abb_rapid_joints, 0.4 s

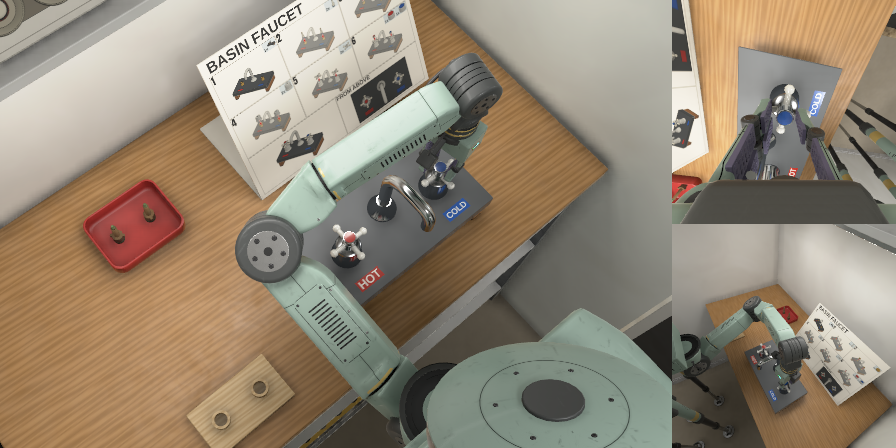R joints -13 109 64 104 64 108 159, 534 -290 152, 0 0 -100, -98 -20 0, 30. Torso joints 579. Base. Camera 222 269 1328, 27 -28 -92, -64 -77 5
MoveAbsJ [-13.5,108.9,64.2,104.5,63.8,108.5,158.9], vmax, fine, tool0;
g_MoveTo 30.4;
Set_torso [578.7];
Set_base [0.0,0.0,0.0];

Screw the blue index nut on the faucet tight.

MoveAbsJ [-13.3,109.3,63.9,104.1,63.5,108.8,158.8], vmax, fine, tool0;
g_MoveTo 59.9;
